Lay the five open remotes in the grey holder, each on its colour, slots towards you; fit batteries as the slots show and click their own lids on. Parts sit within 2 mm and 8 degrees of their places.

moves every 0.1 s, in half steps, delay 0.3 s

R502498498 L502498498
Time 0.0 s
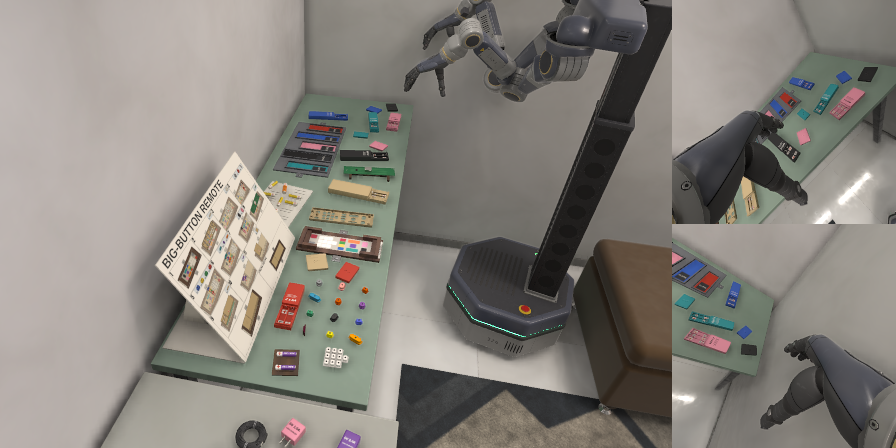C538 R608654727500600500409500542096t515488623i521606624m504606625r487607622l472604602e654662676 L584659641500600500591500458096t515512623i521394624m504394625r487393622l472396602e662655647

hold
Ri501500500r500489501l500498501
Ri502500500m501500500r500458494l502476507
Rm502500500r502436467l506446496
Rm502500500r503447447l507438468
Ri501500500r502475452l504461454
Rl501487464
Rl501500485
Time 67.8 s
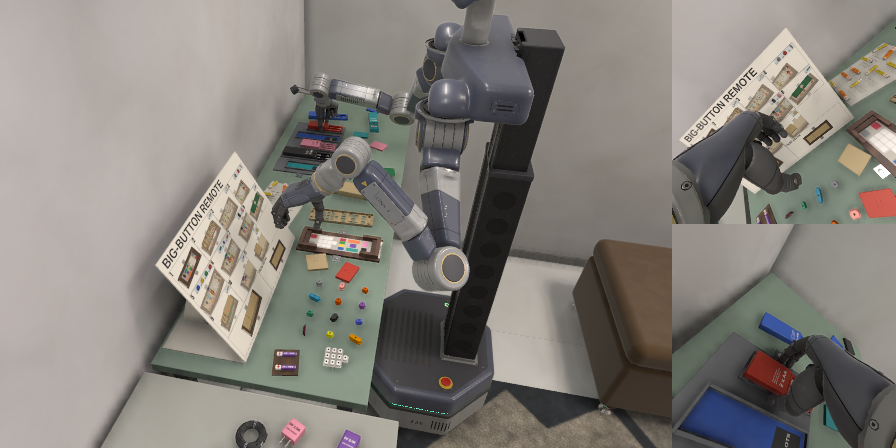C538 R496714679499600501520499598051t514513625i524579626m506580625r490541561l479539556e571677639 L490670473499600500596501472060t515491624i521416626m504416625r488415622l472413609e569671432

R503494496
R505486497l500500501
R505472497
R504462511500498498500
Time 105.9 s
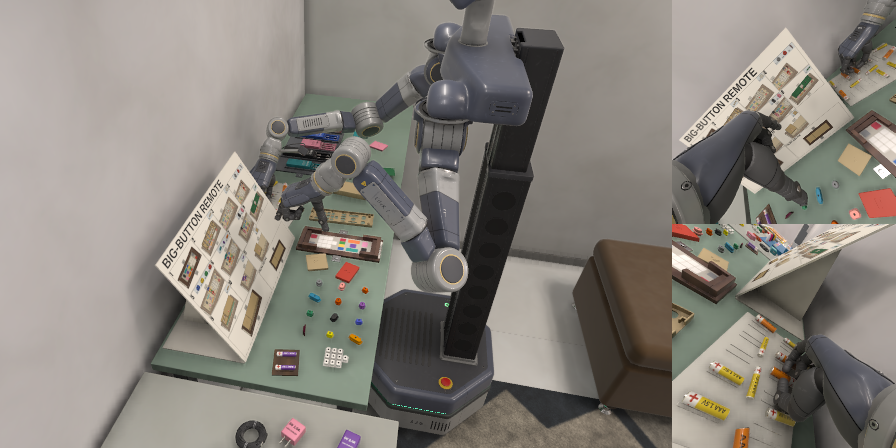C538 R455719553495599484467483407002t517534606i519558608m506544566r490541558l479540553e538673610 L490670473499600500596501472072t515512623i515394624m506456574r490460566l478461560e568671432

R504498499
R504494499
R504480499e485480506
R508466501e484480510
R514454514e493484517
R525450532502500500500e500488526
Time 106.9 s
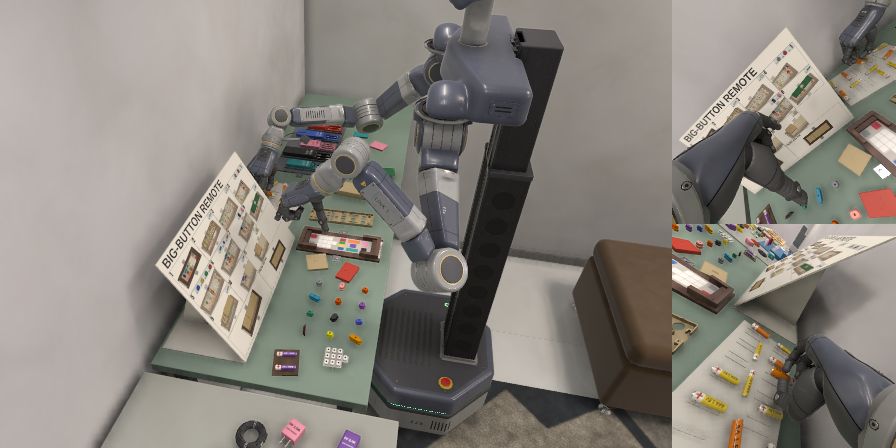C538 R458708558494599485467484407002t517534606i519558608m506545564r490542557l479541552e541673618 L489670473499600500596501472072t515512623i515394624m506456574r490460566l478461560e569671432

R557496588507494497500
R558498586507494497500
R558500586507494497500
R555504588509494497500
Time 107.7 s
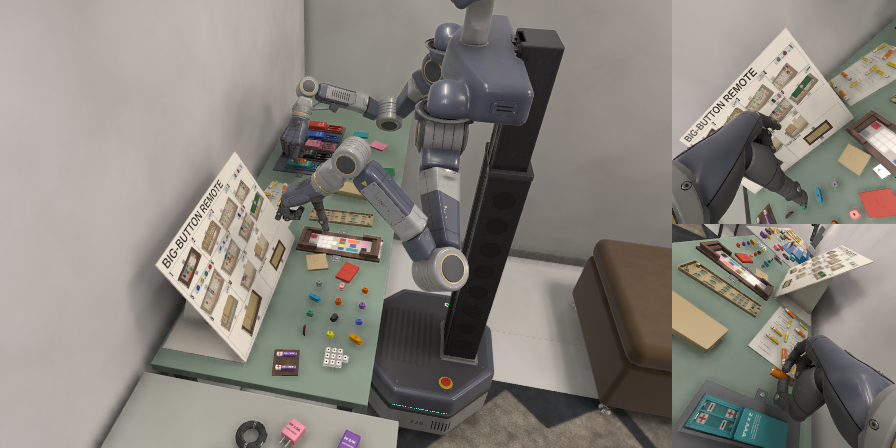C538 R482704598497600494475493404002t517534606i519558608m506545564r490542557l479541552e562678632 L490670473499600500596501472072t515512623i515394624m506456574r490460566l478461560e568671432

R549522574507494497500
R541528561
R528530539504498499500
R516528517502498498500
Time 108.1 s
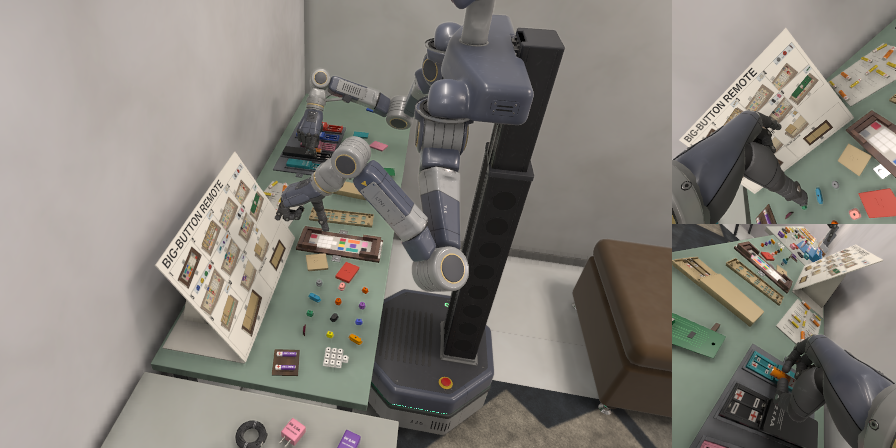C538 R494707618499600498479498402002t517534606i519558608m506545564r490542557l479541552e571679636 L490670473499600500596501472072t515512623i515394624m506456574r490460566l478461560e569671432

R508518503
hold
R503502494
hold
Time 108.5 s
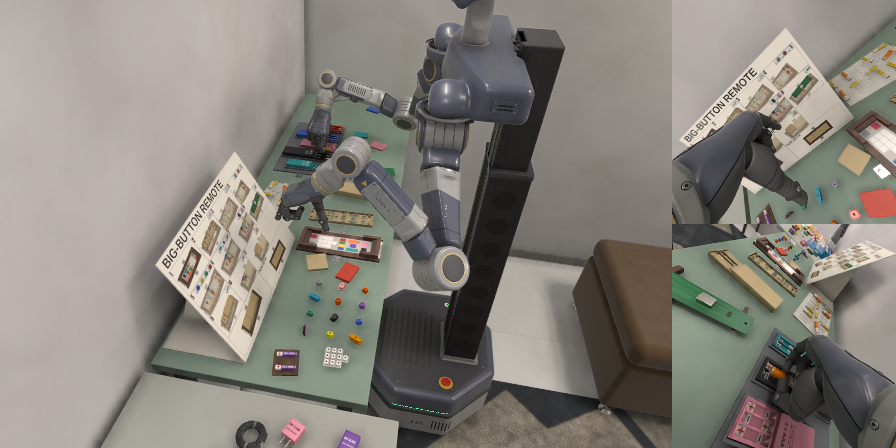C538 R499713626500600499480499402002t517534606i519558608m506545564r490542557l479541552e575680636 L490670473499600500596501472072t515512623i515394624m506456574r490460566l478461560e569671432

hold
hold
hold
Rt501503499l500501500
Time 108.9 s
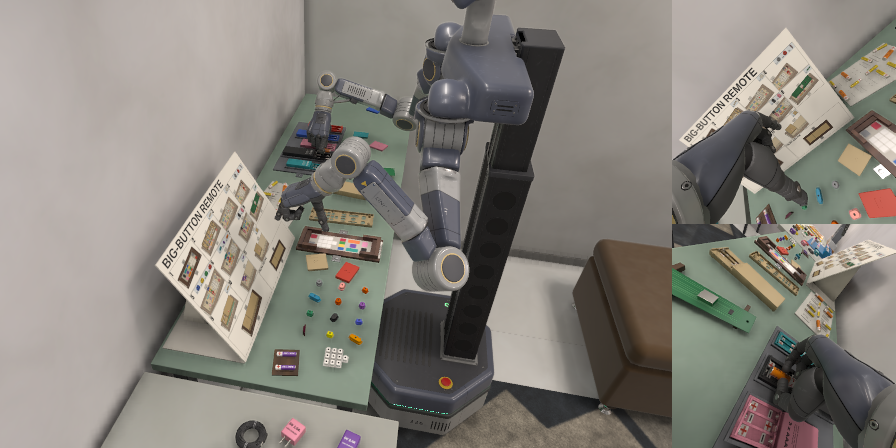C538 R498713626500600499480499402002t517534606i519558608m506545564r490542557l479541552e575680636 L490670473499600500596501472072t515512623i515394624m506456574r490460566l478461560e569671432

hold
hold
hold
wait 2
R503506496502502498500
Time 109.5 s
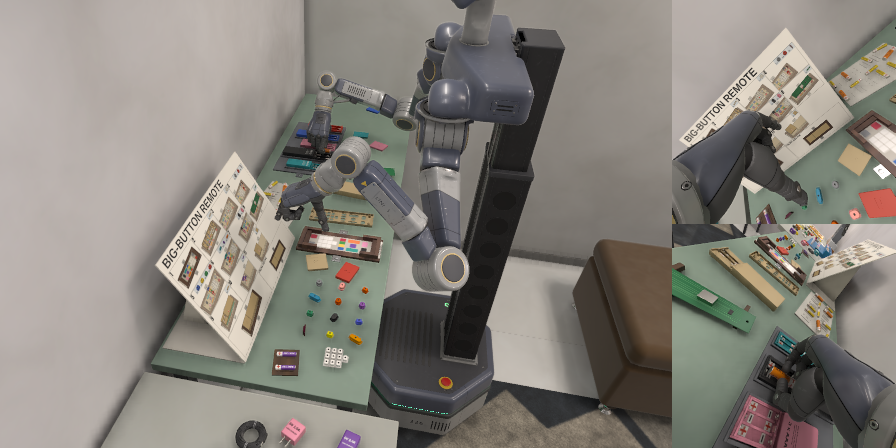C538 R498713626500600499480499402003t518534607i519558608m506545564r490543557l478542552e575680636 L490670473499600500596501472072t515512623i515394624m506456574r490460566l478461560e569671432

R501512494502506498500
R503514494500504498500
R505510497
Rt500501500i500499500
Rt500499500i500501500
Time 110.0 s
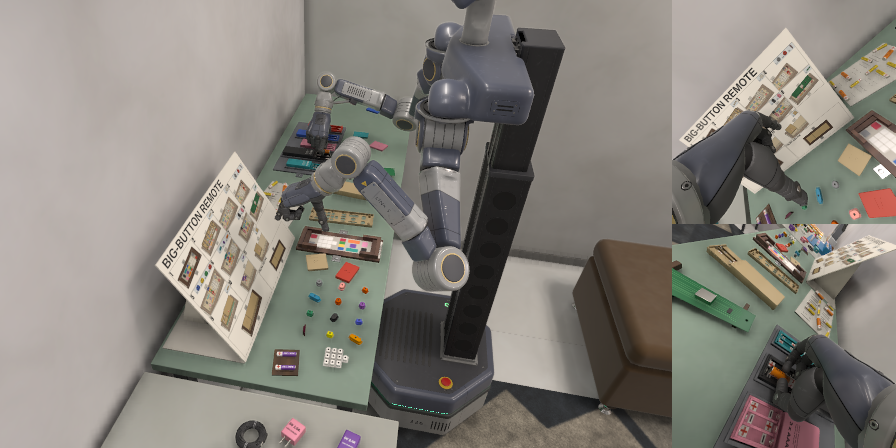C538 R498715626501600500478500402003t518534607i519557608m506545564r490543557l478542552e575681635 L490670473499600500596501472072t515512623i515394624m506456574r490460566l478461560e569671432

R505502497t500497500i500502500
Rt500496501i500504500
Rt500498500i499504500m500500502r500499501l500499501
Rt500501500m500499505r500498504l500498504
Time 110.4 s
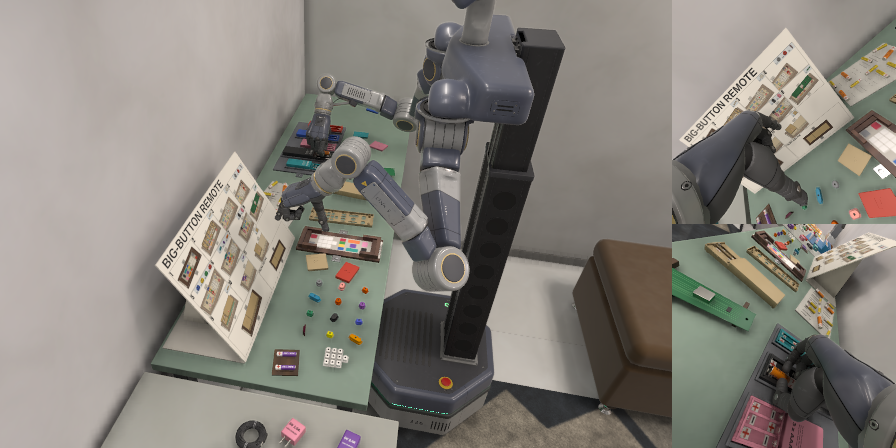C538 R498716626501600500478500402003t518533607i519558608m506545564r490543557l478542552e575681635 L490670473499600500596501472072t515512623i515394624m506456574r490460566l478461560e569671432

Rt500501499m500500506r500499504l500500503
Rm500500506r500499503l500500503
R503496496m500500502r500500502l500500503
R503490494500498500500m500500502r500500502l500500502
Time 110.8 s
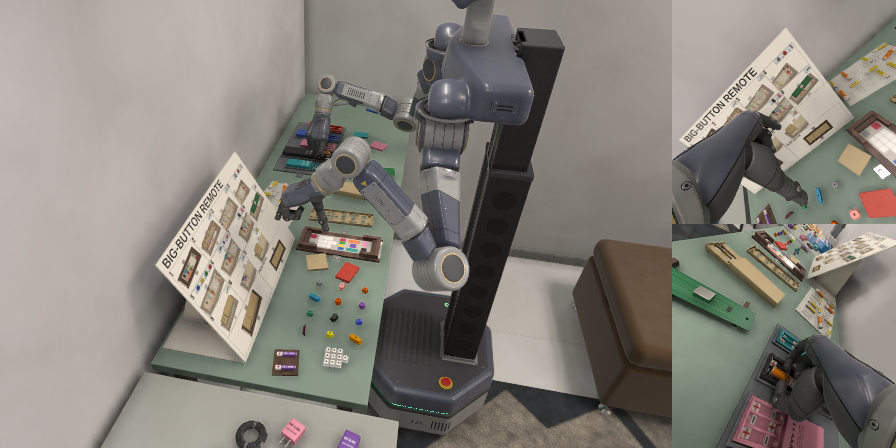C538 R498716626501600500478500402007t518531607i518562608m506544569r490541561l478540555e575681635 L490670473499600500596501472072t515512623i515394624m506456574r490460566l478461560e569671432

R505488495500496502500m500500502r500500502
R505492495502494502500t500504500i501496500m500500503r500499504l501499502
R505496495t500505500i501495500
hold
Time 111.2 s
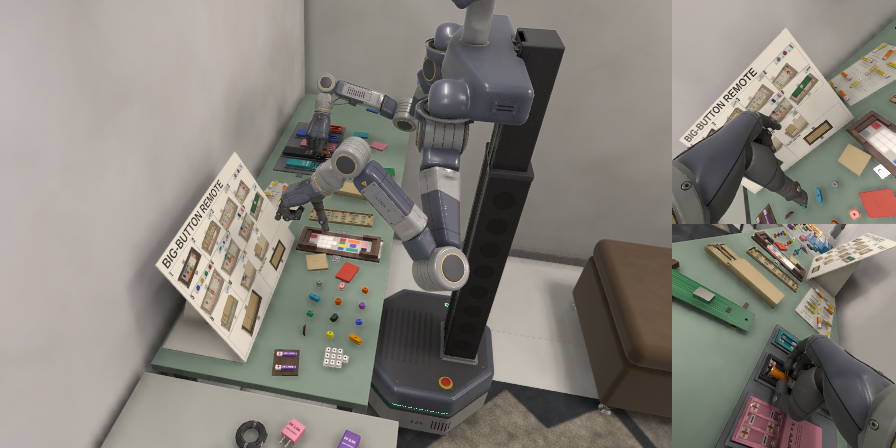C538 R498714626501600500479500402007t518531606i518562608m506544572r490541563l478540557e575680636 L490670473499600500596501472072t515512623i515394624m506456574r490460566l478461560e569671432

Ri500495500
Ri500495500
R505502497t499501500i500495500
R505506497t500502500i501495500
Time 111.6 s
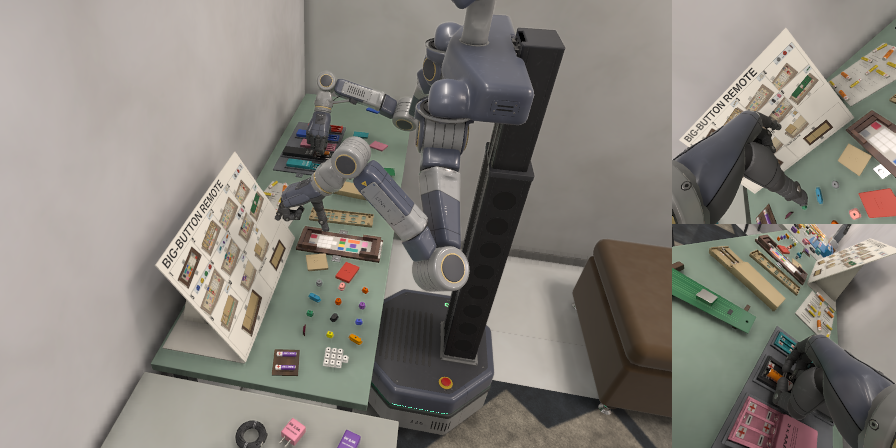C538 R498713625500600501481501402000t518536606i519558608m506544574r490540566l479539559e574680636 L490670473499600500596501472072t515512623i515394624m506456574r490460566l478461560e569671432

R505516497t500503500
R503524496t500503500i500499500
R505528497t500503500
R504528499t500502501
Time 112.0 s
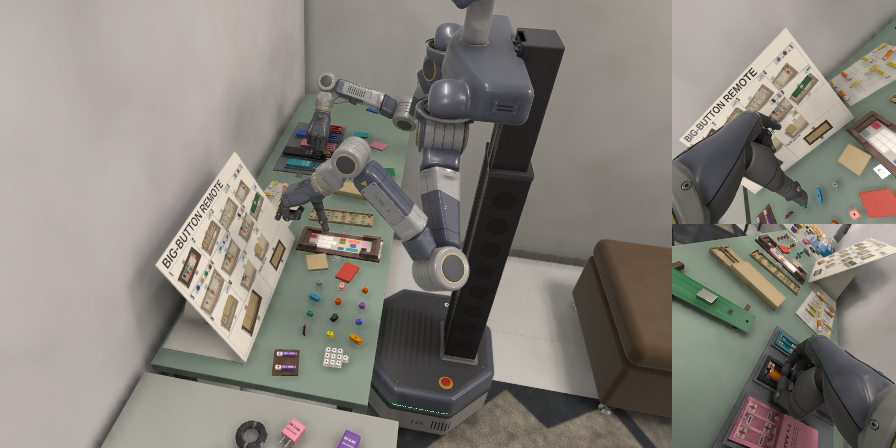C538 R498714626500600500481500402000t518537606i519552608m506544574r490540566l479539559e575680636 L490670473499600500596501472072t515512623i515394624m506456574r490460566l478461560e569671432

R504522499
R504522499i500498499
hold
Rt501495504
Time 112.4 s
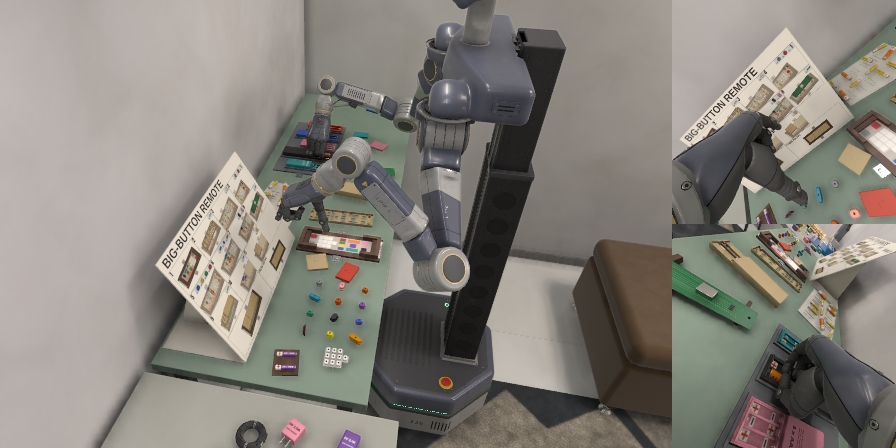C538 R498717625499600501481500402000t517542603i518555609m506544574r490540566l479539559e575681635 L490670473499600500596501472072t515512623i515394624m506456574r490460566l478461560e568671432

Rt501497503i501495497m500500499r500501498l500500499
Rt501498503i501494497m500500497r500500497l501500497
hold
Rm500500497r500500497
Rm500500497r500500497l500500498
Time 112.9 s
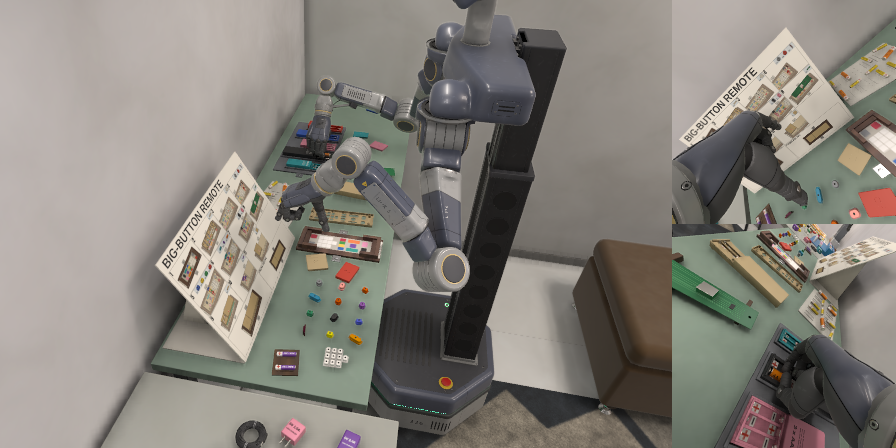C538 R498717625499600500481500402000t517542601i519556608m506544574r490540565l479539559e575681635 L490670473499600500596501472072t515512623i515394624m506456574r490460566l478461560e568671432

hold
Rm500500497r500500497l500500498
Rm500500497l500501498
hold
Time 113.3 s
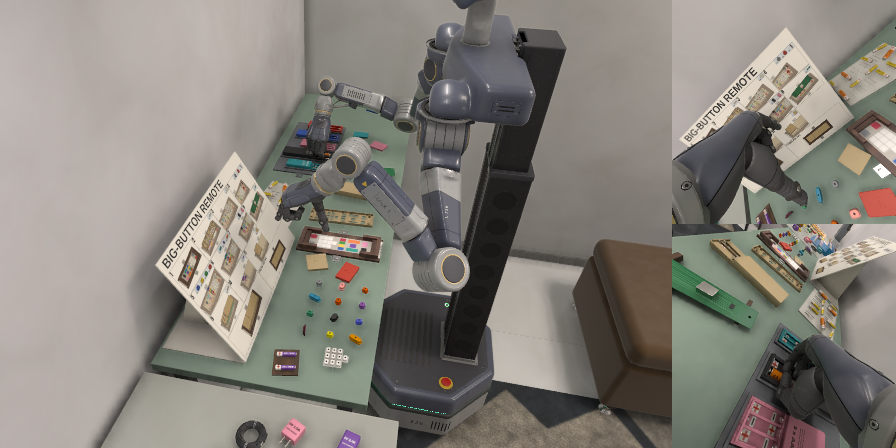C538 R498717625499600500481500402000t517542601i519556608m507544569r490540561l479539555e575681635 L490670473499600500596501472072t515512623i515394624m506456574r490460566l478461560e568671432

Rm500500497r500501498l500501498
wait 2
R504516499t501499503r500501499l500501499
R504504499t501498503i501495498m500500501r499501500l500500501
R504490499t500495505i500500499m500500504r500500502l501499502
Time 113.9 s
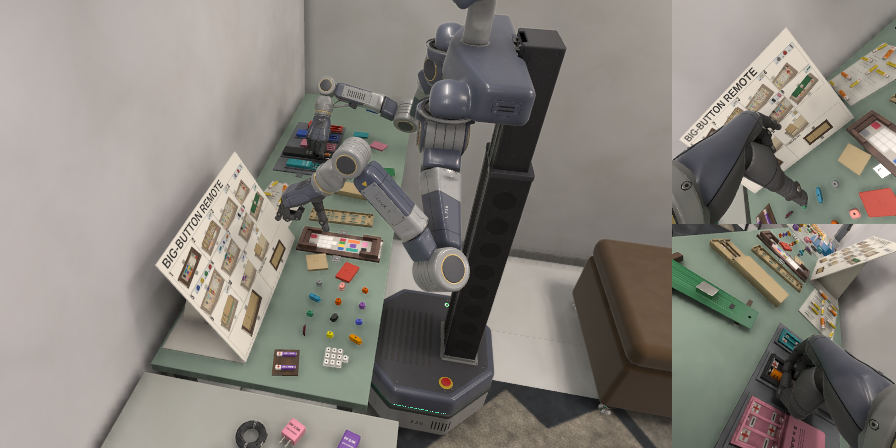C538 R498717625499600500481500402000t517542601i519556608m507544565r490541558l478541552e575681635 L490670473499600500596501472072t515512623i515394624m506456574r490460566l478461560e568671432

R505474497t500492504i499505499m500499507r500499506l501498505e479478521
R502462486t500493503i499507501m500500504r500499505l500499503e476476523
R494458461498502500500i499505501m500500502l500499502
R484462433498504500500m500500502r500500502l500500502
